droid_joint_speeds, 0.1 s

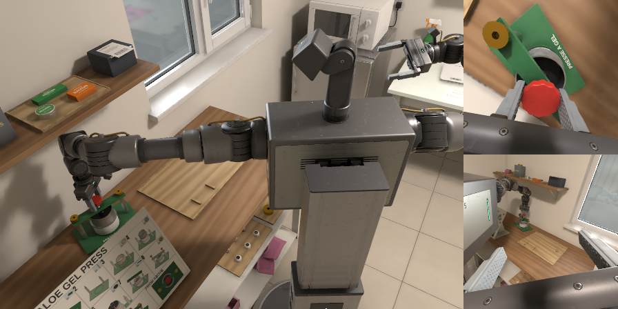R joints 49 66 -7 126 -47 49 -107, 374 -235 556, -4 99 -15, 92 10 38, 110. L joints 75 101 -100 62 -69 14 138, 162 821 149, 0 0 -100, -100 9 0, 49. Torso joints 846. Base. Camera -723 218 1156, 74 6 -66, 2 -100 -7

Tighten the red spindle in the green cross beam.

[-0.01, 0.01, 0.01, 0.00, 0.00, 0.01, -0.01, 0.00, -0.36, 0.01, 0.20, 0.09, 0.14, 0.09, -1.63, 0.59, 0.000, 0.000, 0.000, 0.00]
